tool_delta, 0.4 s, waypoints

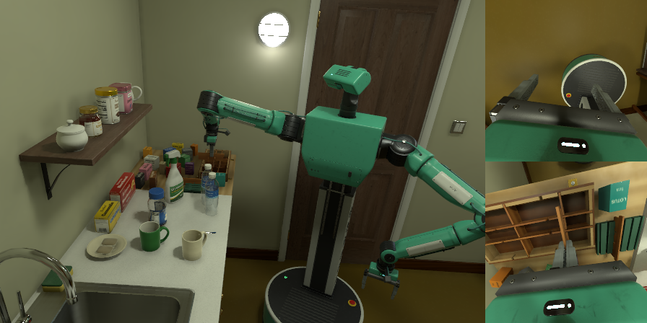R -136 771 1818, 0 100 -1, -2 -1 -100, 3. L 647 1064 1103, 0 100 0, -89 0 45, 110. Base. Camera 1804, 2 41 91, 100 -6 0

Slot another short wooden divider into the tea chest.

R523458531501500500497 L500500500500500500500
